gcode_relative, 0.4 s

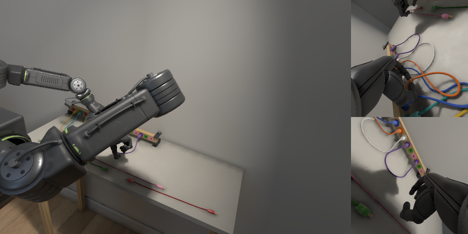R 444 -184 56, -1 -32 -95, 100 -1 0, 10, tips 15 23 90, 14 56 91, 5 37 62, -8 34 55, -18 33 50. L 598 40 34, 18 -2 -98, 1 100 -2, 2, tips 15 -28 90, 16 -47 92, 5 -37 53, -9 -36 47, -19 -35 43. Base. Camera -144 -527 647, 84 23 -50, 35 -92 16

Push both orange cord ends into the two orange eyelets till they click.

T1 G91 G1 X0.0 Y0.0 Z0.0 A0.0 B0.0 C0.0 S10.6
T2 G91 G1 X2.9 Y-1.1 Z0.3 A-0.1 B2.4 C-1.0 S0.0
T2 M100 (middle) 0.0 0.1 1.4
T2 M100 (ring) 0.0 0.3 1.2
